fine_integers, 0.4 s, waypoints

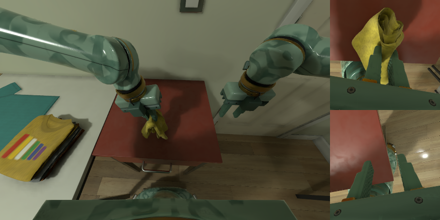R 410 -224 907, -1 0 -100, -5 -100 0, 39. L 391 44 909, -2 -25 -97, -6 -97 25, 11. Base. Head 0 55. Camera 199 0 1228, 57 0 -82, 0 -100 0
40970,-22400,90672,31360,-829,-189,3882,39143,4416,90885,28845,-832,-122,1135,0,0,0,4,9582

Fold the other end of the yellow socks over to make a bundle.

41062,-22460,90619,31361,-830,-191,3882,39143,4816,90285,28326,-811,-111,600,5,-3,-1,-22,9602
